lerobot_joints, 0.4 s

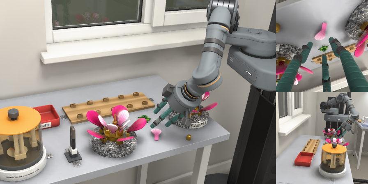R joints 27 -83 61 79 -54 75 108, 518 147 57, 24 -52 -82, 80 58 -14, 58. Torso joints 821. Base. Camera 950 1155 746, -28 -84 -47, -96 28 7
{"j1.pos": 26.6, "j2.pos": -82.9, "j3.pos": 61.3, "j4.pos": 78.8, "j5.pos": -53.9, "j6.pos": 75.3, "j7.pos": 107.7, "grip.pos": 46, "t1.pos": 821.1, "forward.pos": 0.0, "left.pos": 0.0, "turn_left.pos": 0.0}

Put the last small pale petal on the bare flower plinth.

{"j1.pos": 38.0, "j2.pos": -86.8, "j3.pos": 55.7, "j4.pos": 81.5, "j5.pos": -41.1, "j6.pos": 63.6, "j7.pos": 109.6, "grip.pos": 46, "t1.pos": 821.1, "forward.pos": 0.0, "left.pos": -0.1, "turn_left.pos": 0.0}
